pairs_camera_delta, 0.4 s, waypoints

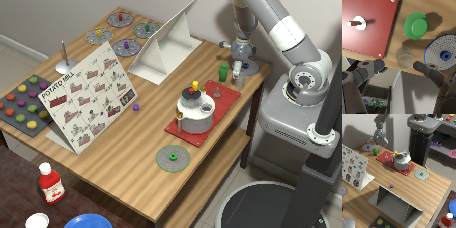R 314 -198 1962, 1 67 74, 31 -71 64, 58, tips 0 -42 166, 30 124 157, 0 40 168, -30 125 157. Camera 1373, 0 -69 -72

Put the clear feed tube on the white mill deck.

position x=+19 y=+1 z=+23 rotation rx=+0.4 ry=+3.2 rz=+3.3 grip=-1 thumb thumb_x=+0 thumb_y=+0 thumb_z=+0 index index_x=+0 index_y=+0 index_z=+0 middle middle_x=+0 middle_y=+0 middle_z=-1 ring ring_x=+0 ring_y=+0 ring_z=+0
